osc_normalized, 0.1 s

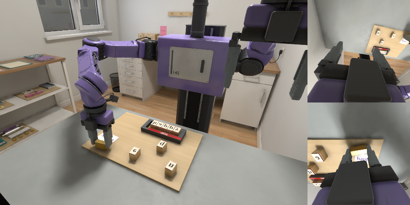R 563 -161 38, 0 0 -100, 18 -98 0, 47. L 554 252 328, 0 0 -100, 0 -100 0, 94. Camera 889 216 436, -79 -41 -46, -47 88 1

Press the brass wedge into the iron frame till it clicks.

[-0.006, 0.001, 0.069, 0.000, 0.002, 0.014, 0.21, 0.000, 0.000, 0.000, 0.000, 0.000, 0.000, -1.00]
